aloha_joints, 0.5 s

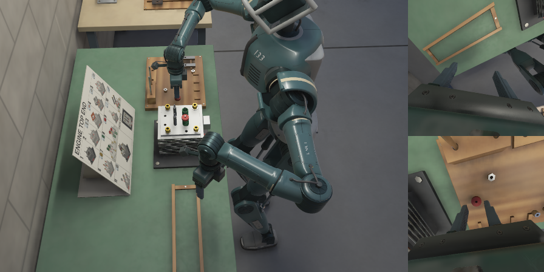R joints 70 46 -92 111 71 -80 67, 398 -176 46, 0 0 -100, 0 -100 0, 37. L joints 122 97 -114 128 -88 98 -9, 300 396 212, 0 -1 -100, -66 -75 1, 82. Torso joints 439. Base. Camera 367 1119 1382, -4 -62 -79, -100 6 1
[2.123, 1.691, -1.990, 2.239, -1.533, 1.706, -0.153, 0.74, 1.215, 0.805, -1.603, 1.936, 1.232, -1.393, 1.164, 0.33, 0.439, 0.000, 0.000, 0.000]

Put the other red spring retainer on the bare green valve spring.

[2.123, 1.691, -1.991, 2.238, -1.533, 1.706, -0.153, 0.74, 1.163, 0.788, -1.624, 1.892, 1.179, -1.343, 1.165, 0.33, 0.439, 0.000, 0.000, 0.000]
